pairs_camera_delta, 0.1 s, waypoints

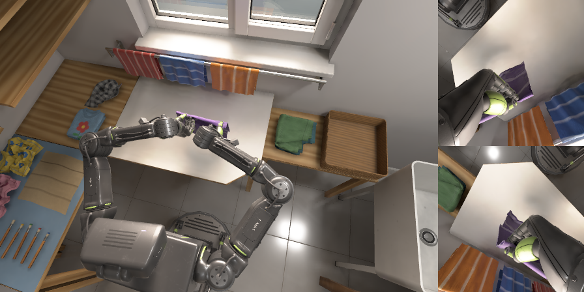R 11 -87 935, 25 -69 68, -5 69 72, 0, tips 13 37 125, 20 51 126, 3 49 125, -13 47 122, -28 49 109. L -151 -125 943, 25 -69 68, 4 -70 -72, 0, tips 13 -41 124, 22 -49 125, 2 -49 126, -13 -47 122, -28 -49 109. Base. Camera 1887, -7 -39 -92

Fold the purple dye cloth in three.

R: position x=+0 y=+9 z=+12 rotation rx=+0.3 ry=+0.0 rz=-0.1 thumb thumb_x=+6 thumb_y=+29 thumb_z=-13 index index_x=+0 index_y=-17 index_z=-7 middle middle_x=+2 middle_y=-6 middle_z=-3 ring ring_x=+0 ring_y=+0 ring_z=+0 little little_x=+0 little_y=+0 little_z=+0 | L: position x=+0 y=+9 z=+9 rotation rx=+0.6 ry=+0.3 rz=+0.4 grip=+1 thumb thumb_x=+5 thumb_y=-26 thumb_z=-12 index index_x=-3 index_y=+14 index_z=-7 middle middle_x=+2 middle_y=+9 middle_z=-4 ring ring_x=+0 ring_y=+0 ring_z=+0 little little_x=+0 little_y=+0 little_z=+0 | base forward=+0 left=+0 turn_left=+0.0
